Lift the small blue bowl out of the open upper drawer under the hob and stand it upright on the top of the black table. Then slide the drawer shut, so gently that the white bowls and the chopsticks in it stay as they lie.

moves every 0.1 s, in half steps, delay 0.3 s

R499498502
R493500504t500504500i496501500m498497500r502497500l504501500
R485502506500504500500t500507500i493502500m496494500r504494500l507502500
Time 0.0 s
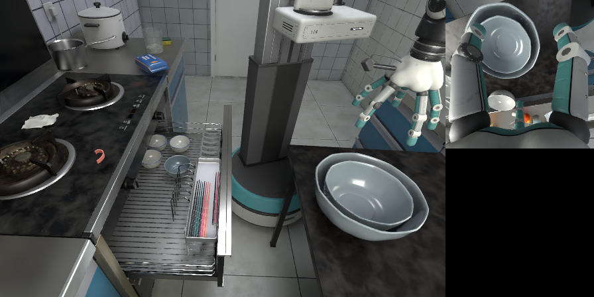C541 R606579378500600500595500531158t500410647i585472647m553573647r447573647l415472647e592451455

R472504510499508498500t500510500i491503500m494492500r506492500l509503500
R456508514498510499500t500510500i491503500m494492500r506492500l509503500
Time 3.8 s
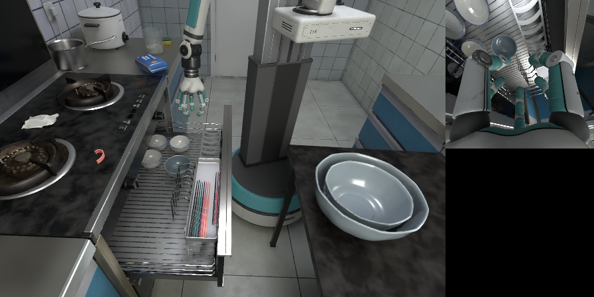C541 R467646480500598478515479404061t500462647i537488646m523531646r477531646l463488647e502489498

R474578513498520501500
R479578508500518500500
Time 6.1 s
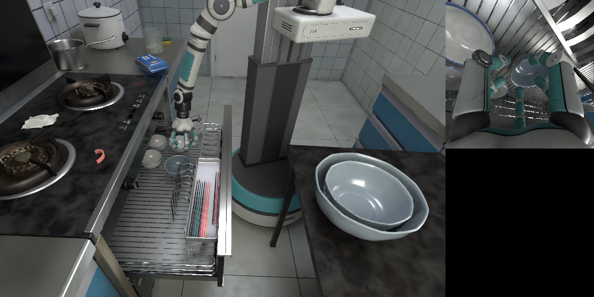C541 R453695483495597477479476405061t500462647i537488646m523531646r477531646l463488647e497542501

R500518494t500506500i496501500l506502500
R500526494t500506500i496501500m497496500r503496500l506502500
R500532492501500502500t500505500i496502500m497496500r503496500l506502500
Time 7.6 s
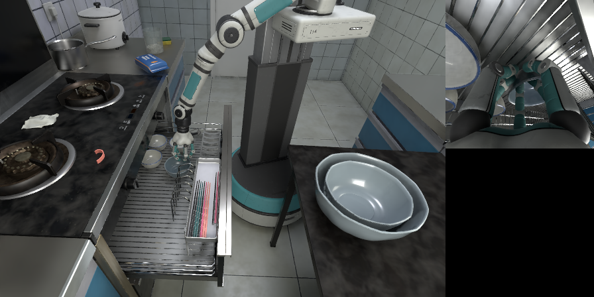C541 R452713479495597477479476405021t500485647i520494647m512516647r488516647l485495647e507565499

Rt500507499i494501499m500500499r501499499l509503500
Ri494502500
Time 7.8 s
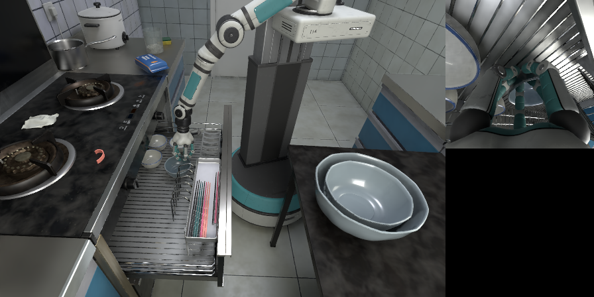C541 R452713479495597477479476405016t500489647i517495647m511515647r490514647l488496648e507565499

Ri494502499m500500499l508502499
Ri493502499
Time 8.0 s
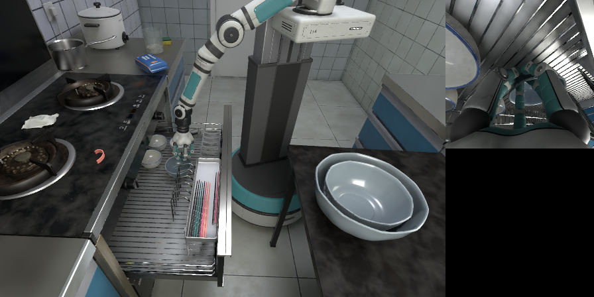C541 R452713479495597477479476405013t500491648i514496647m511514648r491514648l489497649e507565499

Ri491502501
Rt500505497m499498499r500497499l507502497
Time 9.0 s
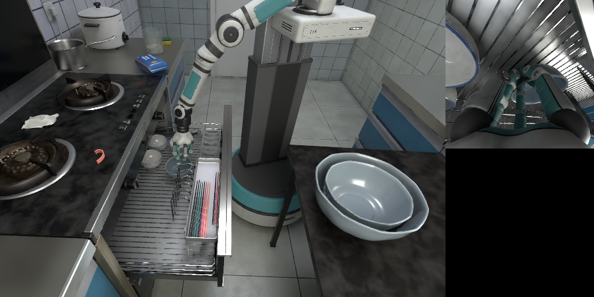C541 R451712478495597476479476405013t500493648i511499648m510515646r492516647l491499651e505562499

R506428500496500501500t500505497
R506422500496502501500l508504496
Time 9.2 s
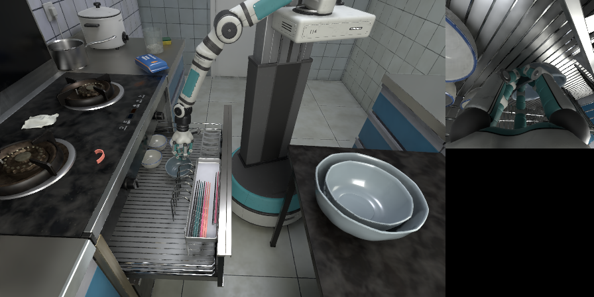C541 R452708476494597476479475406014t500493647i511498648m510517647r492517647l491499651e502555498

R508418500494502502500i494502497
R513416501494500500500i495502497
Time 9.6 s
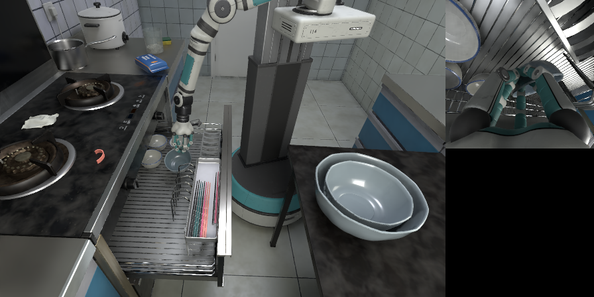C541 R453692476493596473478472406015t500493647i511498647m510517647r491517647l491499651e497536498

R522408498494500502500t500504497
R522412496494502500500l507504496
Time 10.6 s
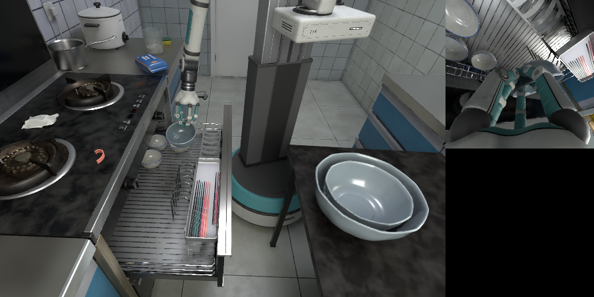C541 R460656476491594467477466409015t500492646i511498647m510517647r492517647l491499651e498500500

Rl506505496
R505494497498496501500
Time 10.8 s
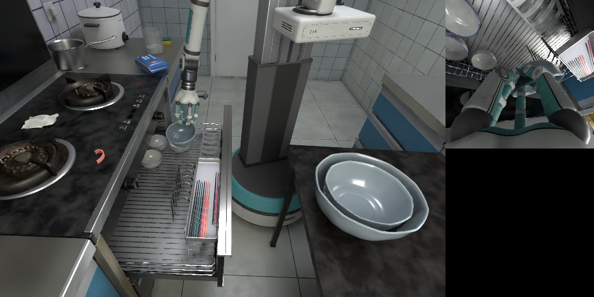C541 R460656476491594467477466409015t500492646i511498647m510517647r492517647l491499651e498500500

R510492491498494499500l506505497
R516488481498488499500
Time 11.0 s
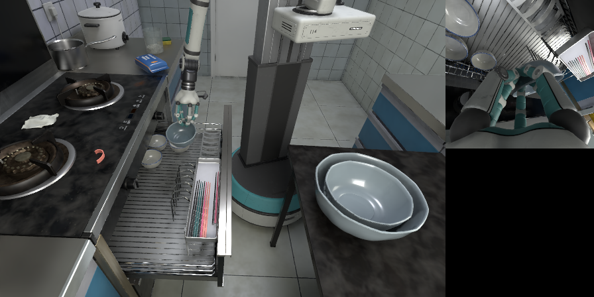C541 R460656476491594467477465409015t500492646i511498647m510517647r492517647l491499651e498500500

R523484471498482499500t500503498
R532478463498476499500
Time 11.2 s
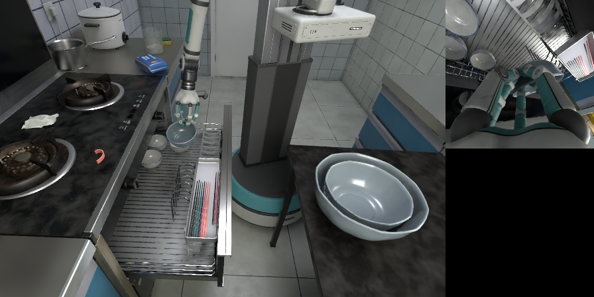C541 R461656475492594466479465409015t500492646i511498647m510517647r491517647l490499651e498500499

R538474455496470499500
R541470450496466499500l506506497
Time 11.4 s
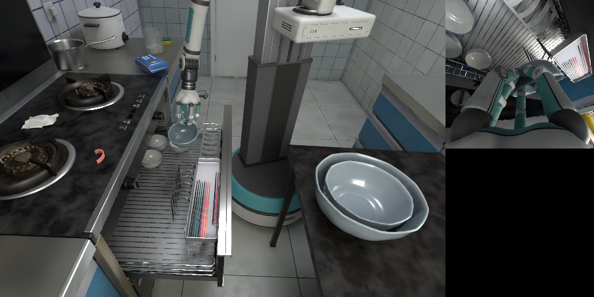C541 R464654472495594465485465408015t500492646i511498647m510517647r491517648l491499651e498499498

R544470447495466497500
R545470445495464497500
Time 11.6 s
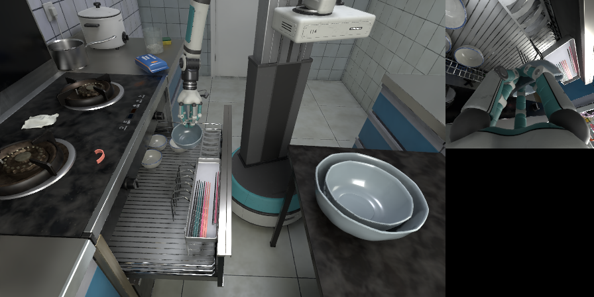C541 R468652467499593464495464407015t500492646i511498647m510517647r491517647l491499651e499496495

R545470445495464497500
R543468445495464497500
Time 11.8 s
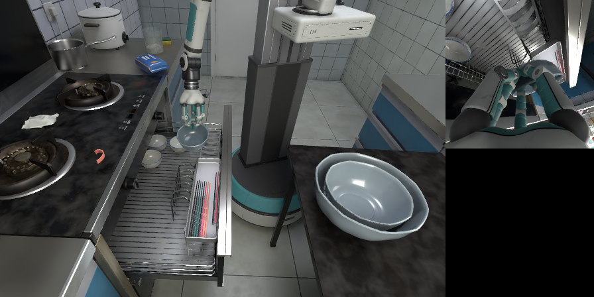C541 R472648461505593463507462408015t500492646i511498647m510517647r491517648l491499651e501494491

R546470447495464497500
R549472450495464497500l505506496
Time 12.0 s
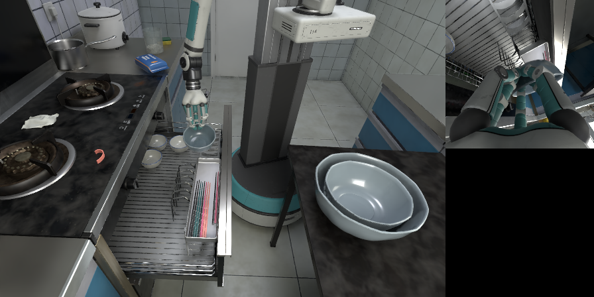C541 R477645455511592463520461410015t500492646i511498647m510517647r491517648l491499651e503491487

R549472452495464497500
R550474454497464497500i497503498
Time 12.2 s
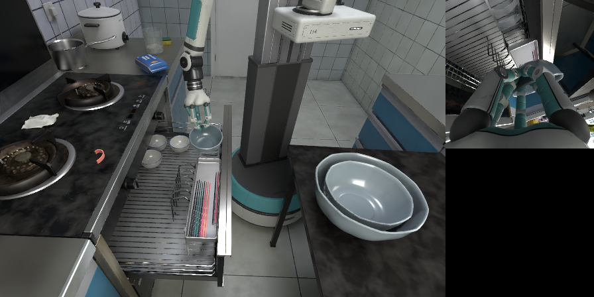C541 R482642449517592464532460414015t500492646i511498647m510517647r491517648l491499651e505489482

R550474454497464495500l505506497
R553476457495464495500t500503498
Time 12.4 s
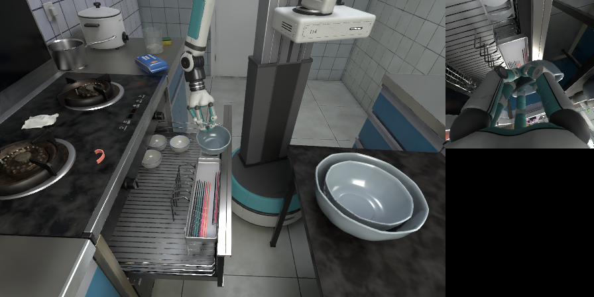C541 R488640443523591465543458420015t500492645i511498647m510517647r492517648l491499651e507487478

R555478459495466497500
R558478462495466497500
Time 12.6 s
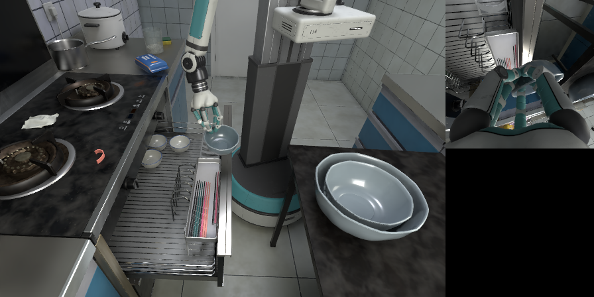C541 R494637438529590468553457427015t500492645i511498647m510517647r492517648l490499651e510486474

R559480466495464497500
R562482467495464497500
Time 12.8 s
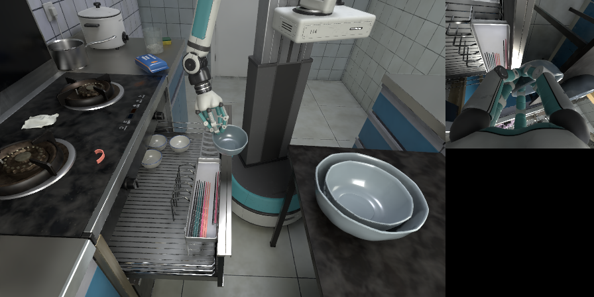C541 R500635433534590471562456435015t500492645i511498647m510517647r491517648l491499651e513484470

R564482469497464495500
R565484472497464495500
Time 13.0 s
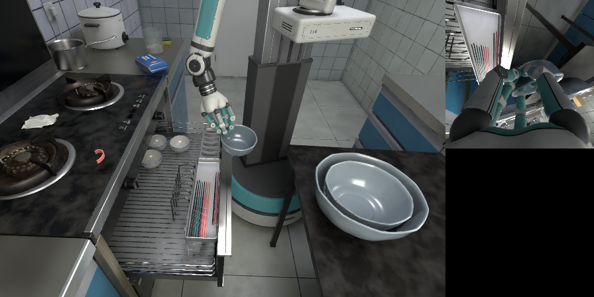C541 R506633429538589475570454445015t500492645i511498647m510517647r491517648l491499651e516483466

R568486476495464497500
R572488481495464497500
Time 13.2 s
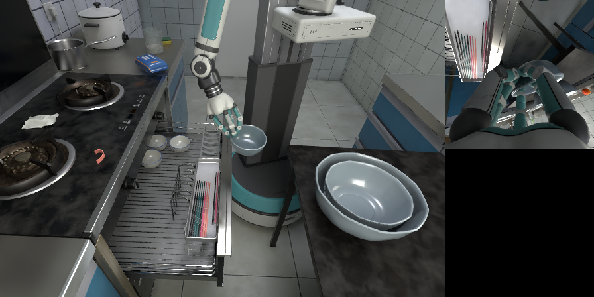C541 R513631426542588479576453456015t500492645i511498647m510517647r491517648l491499651e519482462

R575490484497464495500
R577492488497464495500
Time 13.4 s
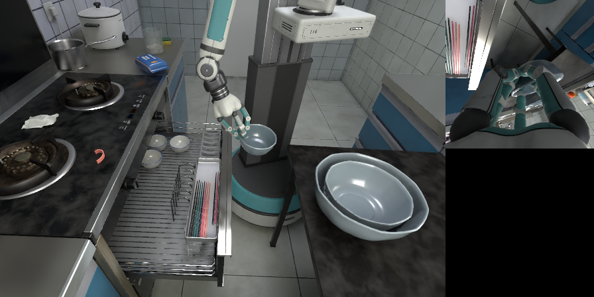C541 R521630423546588484581452468015t500492645i511498647m510517647r491517648l491499651e523481458

R578494490495466497500
R580494489495466497500
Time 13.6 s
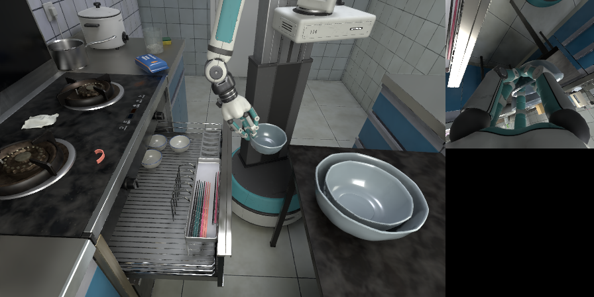C541 R529629421549587490584450480015t500492645i511498647m510517647r491517648l491499651e526480454

R580494489497464497500
R582496489497464495500t500502498
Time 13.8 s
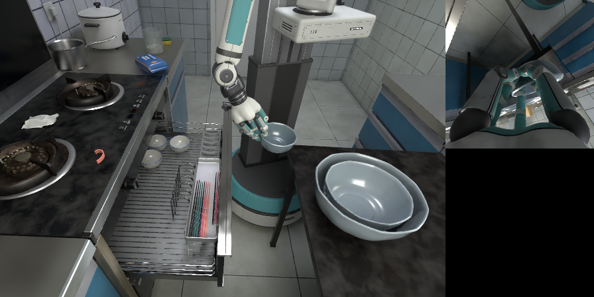C541 R538629420550586495586450492015t500492645i511498647m510517647r491517648l491499651e531479450

R581500487497466495500
R578506483497468497500
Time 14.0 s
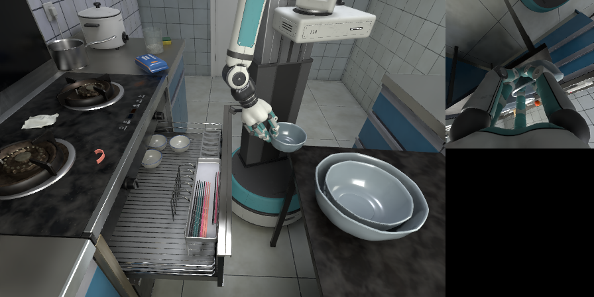C541 R546628419551586501586449504015t500492645i511498647m510517647r491517648l491499651e536479446

R572510481497472497500t500503498
R560518478497480497500
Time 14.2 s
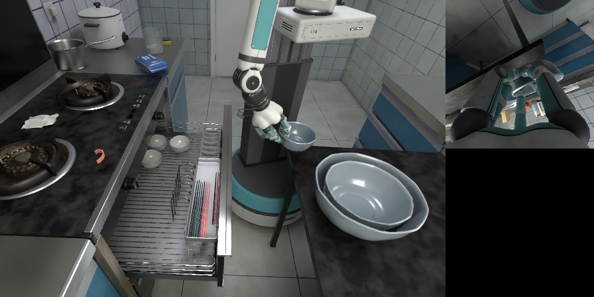C541 R556628417552585507584448517016t500492645i511498647m510517647r491517648l491499651e542479442

R549524475499488498500
R541526475499490498500
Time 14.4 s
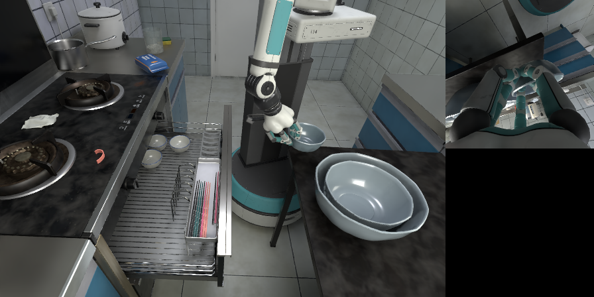C541 R564630415551585512581448526016t500492645i511498647m510517647r491517648l491499651e547481438

R535526474498492499500
R522526482
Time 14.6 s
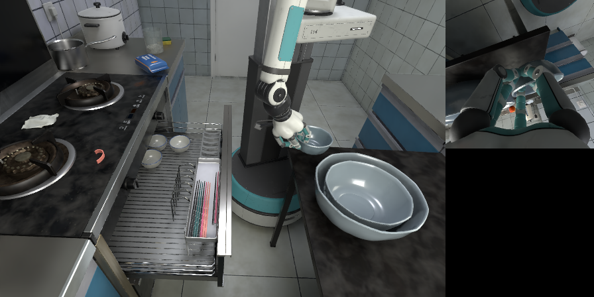C541 R569633412551585515579447531016t500492645i511498647m510517647r491517648l491499651e551484435

R514524492499498498500
R505518497
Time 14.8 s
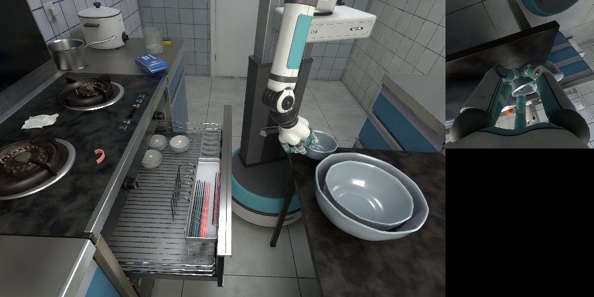C541 R573636409550585516578447534016t500492645i511498647m510517647r491517648l491499651e554487432

R502512499
hold
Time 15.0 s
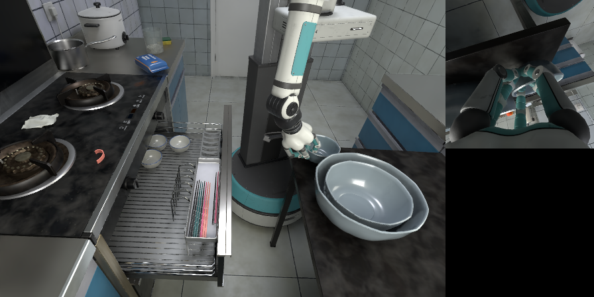C541 R575639408550585516578447535016t500492645i511498647m510517647r491517648l491499651e555490430

hold
hold
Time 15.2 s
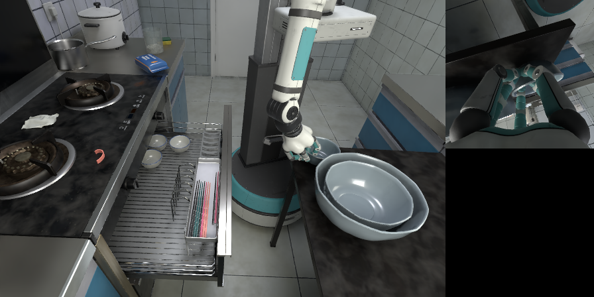C541 R575641407551585516577447535016t500492645i511498647m510517647r491517648l491499651e555492430

hold
hold
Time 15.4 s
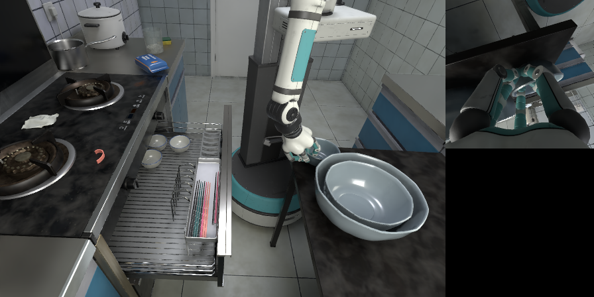C541 R575641407551585516577447535016t500492645i511498647m510517647r491517648l491499651e555492429

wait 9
Ri498503498
hold
hold
hold
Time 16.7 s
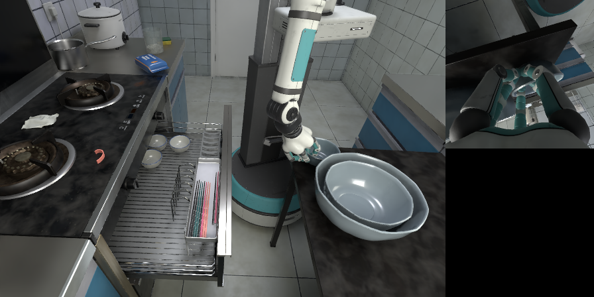C541 R575641407550585516578447535016t500492645i511498647m510517647r491517648l491499651e555492429

hold
hold
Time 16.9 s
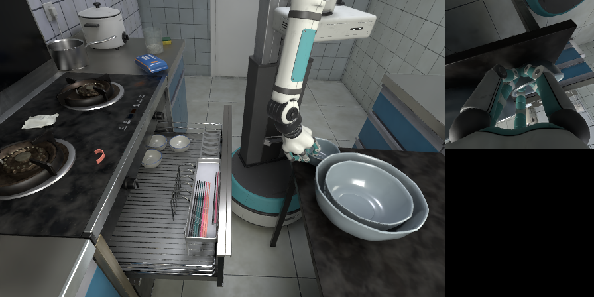C541 R575641407551585516578447535016t500492645i511498647m510517647r492517648l491499651e555492429

Rl505506497
hold
hold
hold
hold
hold
hold
hold
Ri497503498
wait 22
Rt500503497
Rt500495500i503501500m500497498r499496498l498504499
Rt500482501i514498501m504503499r494502499l483499501
Rt500478500i521495501m507507500r491507499l475497498
Rt500480500i520495500m508507500r491507499l478496496
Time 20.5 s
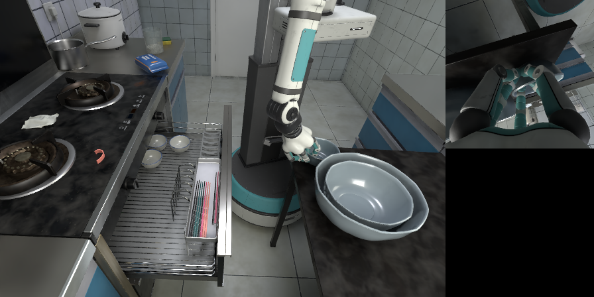C541 R575641407551585516578447535016t500491644i511498646m510517647r491517648l491499651e555492429

Rt500490501i511496500l483494495
Ri503498500m502502500r498502500l494495498
